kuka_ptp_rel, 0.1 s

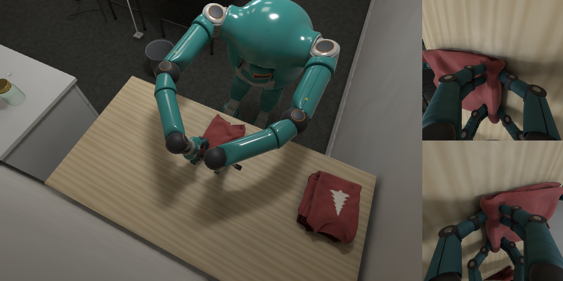R joints 111 36 -69 54 107 -100 -135, 570 -56 25, -38 18 -91, -92 -1 39, 20, tips 0 -18 143, 12 19 145, -12 20 145. L joints 116 28 -75 47 -76 105 44, 565 41 25, -39 1 -92, 92 -2 -39, 19, tips 0 17 143, 12 -18 145, -12 -19 145. Torso joints 340. Base. Camera 924 147 950, -40 -19 -90, -44 90 1

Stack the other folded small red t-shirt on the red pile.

R: PTP_REL {A1 0.08, A2 -0.56, A3 0.00, A4 -1.20, A5 0.25, A6 -0.61, A7 -0.38}
R: GRIP(10.7)
R: SET_thumb({thumb_x 0.0, thumb_y 1.8, thumb_z -0.5})
R: SET_index({index_x 0.0, index_y -1.5, index_z -0.5})
R: SET_middle({middle_x 0.0, middle_y -1.7, middle_z -0.5})
L: PTP_REL {A1 -0.06, A2 -0.83, A3 0.00, A4 -1.80, A5 0.39, A6 0.80, A7 -0.90}
L: GRIP(10.9)
